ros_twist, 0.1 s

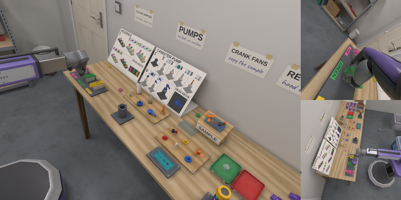R 676 -53 60, 18 -5 -98, 30 95 1, 12, tips 15 25 121, 15 70 123, 7 34 85, -8 31 77, -18 32 69. Base. Camera -7 -951 745, 69 35 -63, 52 -85 10

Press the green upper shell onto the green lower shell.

twist: {linear: {x: 0.031, y: -0.007, z: 0.059}, angular: {x: 0.00, y: 0.00, z: 0.00}}
gripper: {position: 0.007}
thumb: {thumb_x: 0.000, thumb_y: 0.000, thumb_z: 0.000}
index: {index_x: 0.000, index_y: 0.000, index_z: 0.000}
middle: {middle_x: 0.000, middle_y: 0.000, middle_z: 0.000}
ring: {ring_x: 0.000, ring_y: 0.000, ring_z: 0.000}
little: {little_x: 0.000, little_y: 0.000, little_z: 0.000}
cmd_vel: {linear: {x: 0.000, y: 0.000}, angular: {z: 0.00}}
